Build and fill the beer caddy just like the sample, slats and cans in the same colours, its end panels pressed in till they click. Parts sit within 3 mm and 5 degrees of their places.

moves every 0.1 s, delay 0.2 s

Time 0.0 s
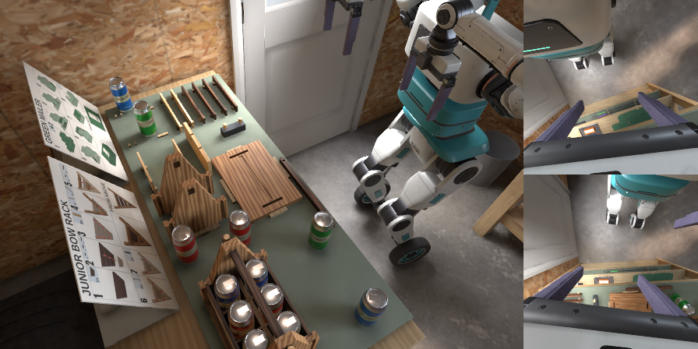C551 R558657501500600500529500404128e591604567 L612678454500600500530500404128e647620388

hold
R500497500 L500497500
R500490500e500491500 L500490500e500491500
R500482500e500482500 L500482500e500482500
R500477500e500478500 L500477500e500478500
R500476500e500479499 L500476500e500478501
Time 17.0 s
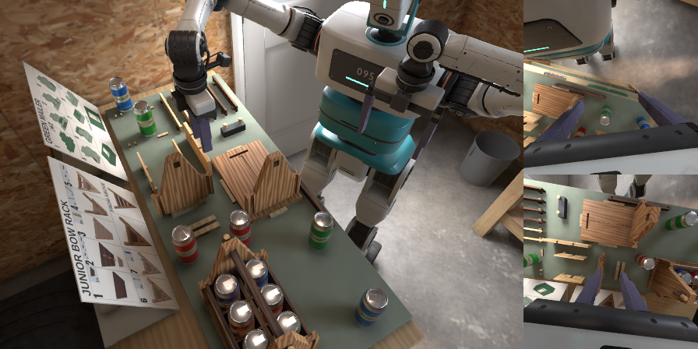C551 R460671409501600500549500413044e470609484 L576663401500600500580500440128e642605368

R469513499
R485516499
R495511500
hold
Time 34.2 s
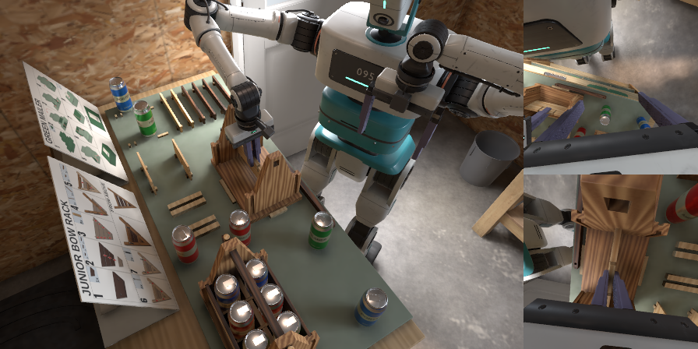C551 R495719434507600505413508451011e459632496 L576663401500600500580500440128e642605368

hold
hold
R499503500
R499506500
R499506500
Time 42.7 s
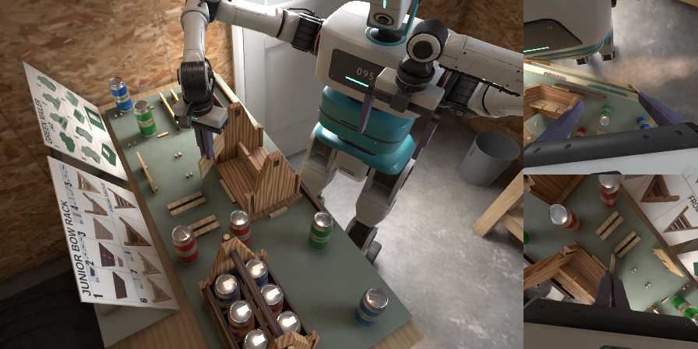C551 R464695420500600500410500543005e461624495 L576663401500600500580500440128e642605368

R518503508503516496500
R515503514504516494500e500499505
R514504520505516493500e500498510
R513504524506515493500e498503512
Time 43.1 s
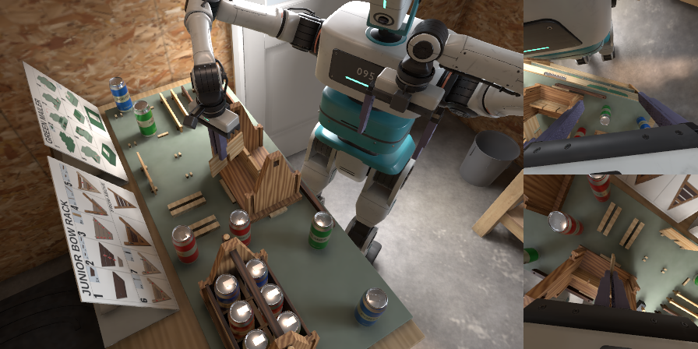C551 R473697422504600503424502565005e461623494 L576663401500600500580500440128e642605368

R512505525507514493500e497506513
R512507524507514493500e497506513
R511510523507513494500
R508515516505509496500
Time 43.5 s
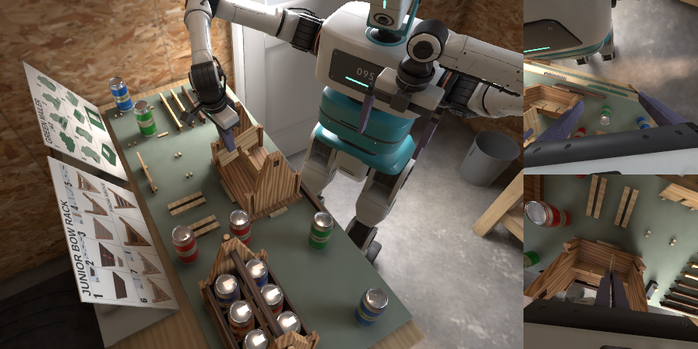C551 R479699432517598509441502581005e461624500 L576663401500600500580500440128e642605368

R503517507502504498500
R501511502
hold
R500500500
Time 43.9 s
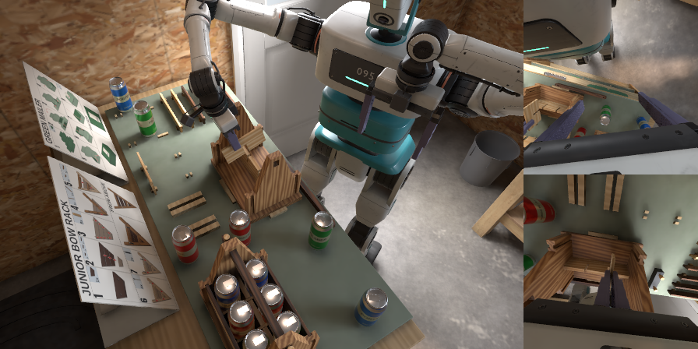C551 R481705438523597513451500587005e460628503 L576663401500600500580500440128e642605368

hold
hold
R500504500501501500500
R500507501
R500506501
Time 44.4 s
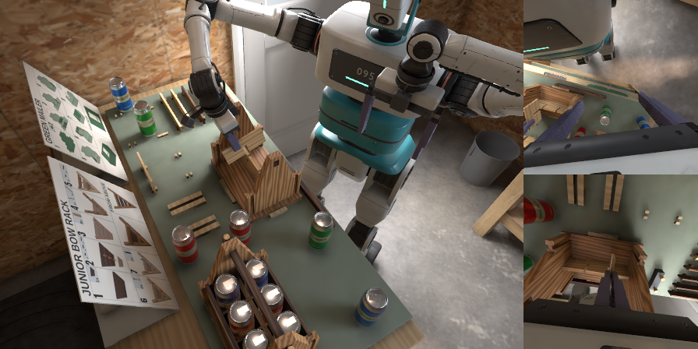C551 R482705438523597512451501587005e459628503 L576663401500600500580500440128e642605368

R500504501
R502502501
R504500502499500501500
R505499503496500507500
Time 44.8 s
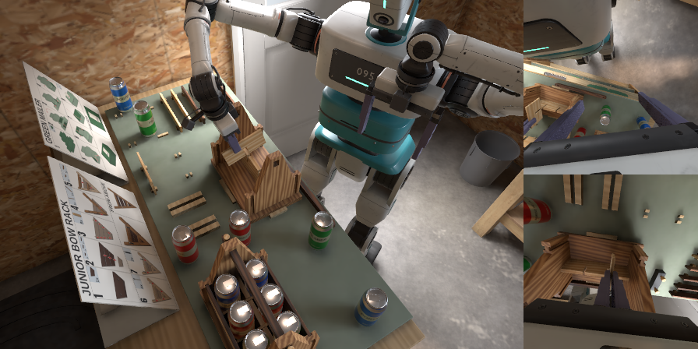C551 R482708438523596513452500588005e459629503 L576663401500600500580500440128e642605368

R506498503493500513500
R506497503492500515500
R505498501494500513500
R502500500497500507500
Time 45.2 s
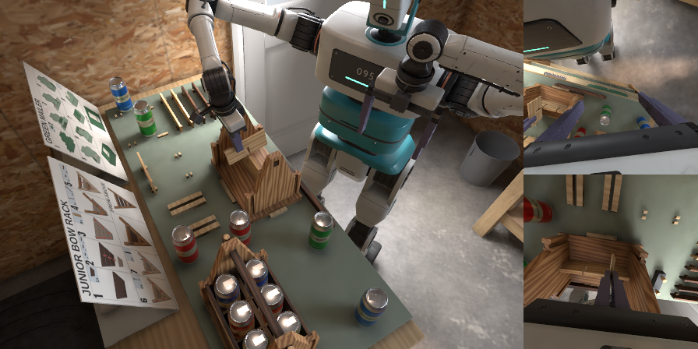C551 R484708439512599507452500588005e460627507 L575663401500600500580500440128e642605368

hold
hold
R500500501500500500500
hold
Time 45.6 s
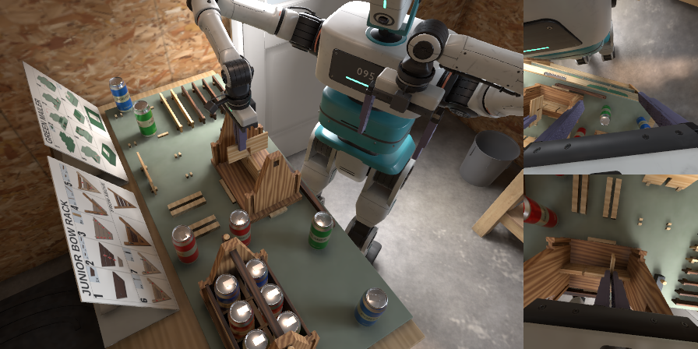C551 R485707439500600501452499588005e460626508 L576663401500600500580500440128e642605368

hold
R500508499504500502500e502493484
R501516498508500505500
R501517498508500505500
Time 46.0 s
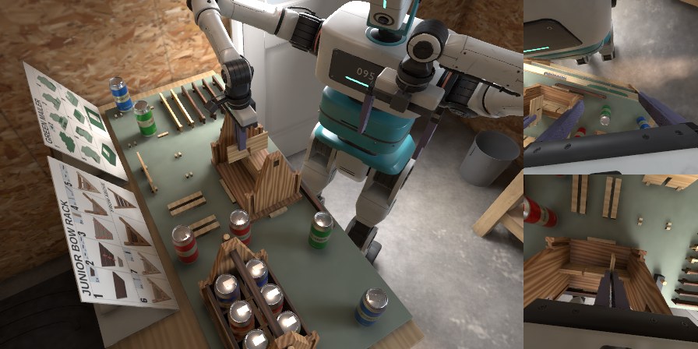C551 R485707440500600501452499588005e460626508 L576663401500600500580500440128e642605368

R501513498505499503500
R500508499502500501500
R500505500
R502503498
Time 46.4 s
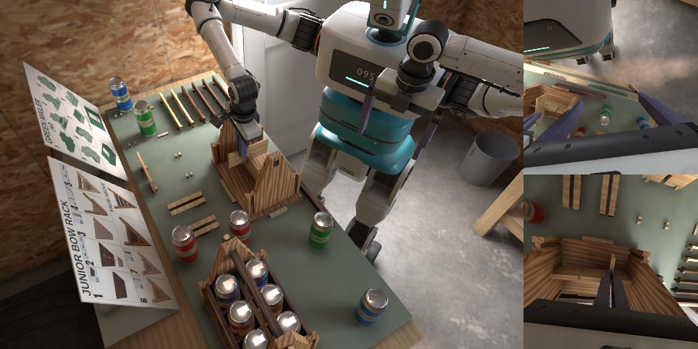C551 R485714439494599512452486587005e461623496 L576663401500600500580500440128e642605368

R503501496
R501502497497500498500
R500502500493500496500
R499502501491500495500
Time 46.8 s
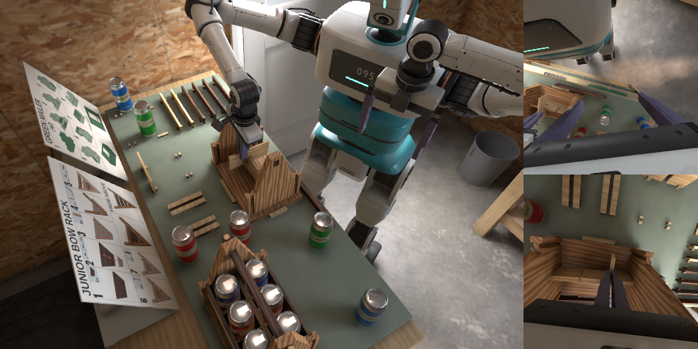C551 R486715438493599512452486587005e461624494 L576663401500600500580500440128e642605368

R499501501492500496500
hold
hold
R500500500500500500500
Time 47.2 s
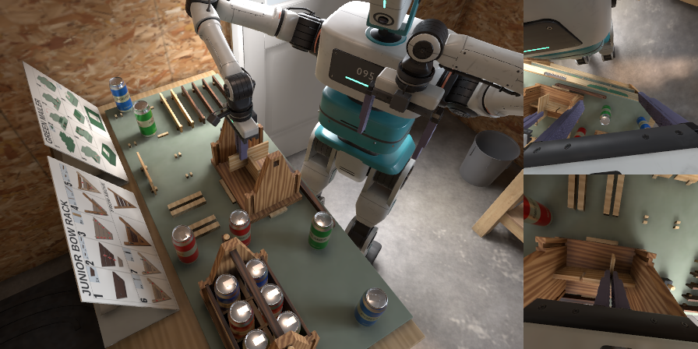C551 R486716438500600501452499588005e460628505 L576663401500600500580500440128e642605368

hold
R500502501
R500512501e497511499
R500522500e496516496
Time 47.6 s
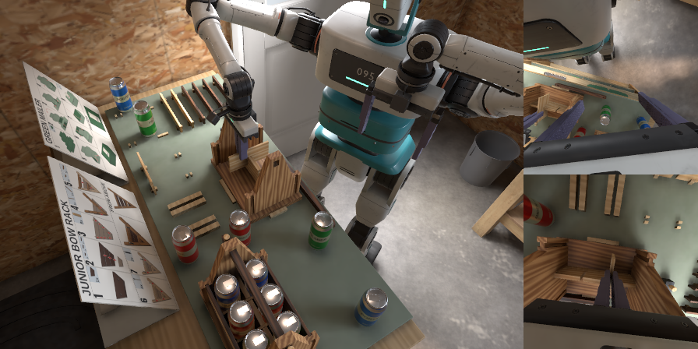C551 R486716438500600500452500588005e459628506 L576663401500600500580500440128e642605368

R499519500
R500509500
R500503500
R500501500
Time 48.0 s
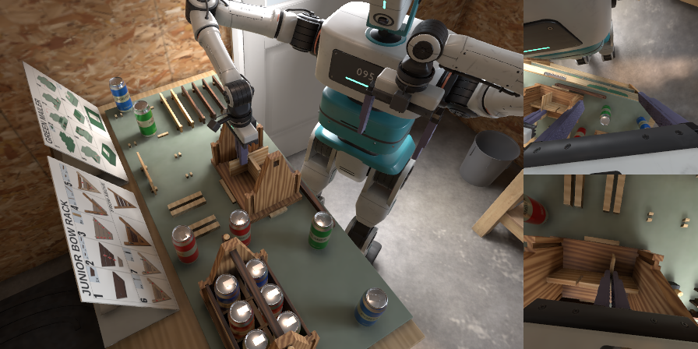C551 R485723438500600500452500587005e458633505 L575663401500600500580500440128e642605368

hold
hold
R500501500500500500517
hold
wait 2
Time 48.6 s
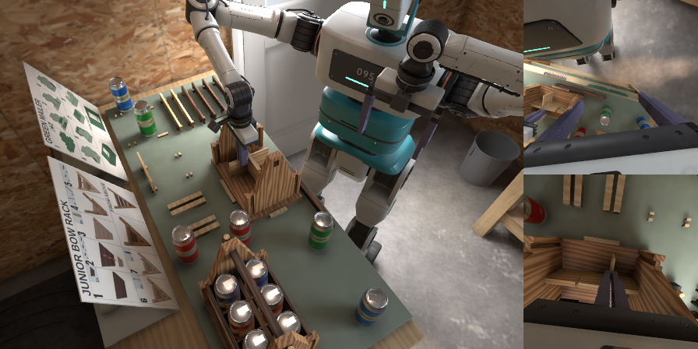C551 R486724438500600500452500588005e458633504 L576663401500600500580500440128e642605368

hold
hold
hold
R500488500500499500500
